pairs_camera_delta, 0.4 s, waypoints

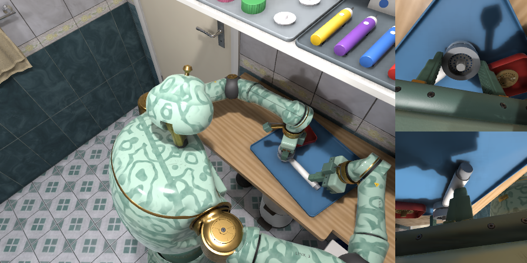R 400 162 924, -41 27 87, -46 76 -46, 0. L 332 68 993, 11 57 81, 40 -78 49, 61. Base. Camera 931, -11 -57 -81

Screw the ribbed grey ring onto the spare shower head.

R: position x=+0 y=+4 z=+5 rotation rx=-0.3 ry=-0.1 rz=+0.1 | L: position x=+1 y=+3 z=-1 rotation rx=+1.0 ry=+4.5 rz=+6.3 grip=+11 | base forward=+0 left=+0 turn_left=+0.0
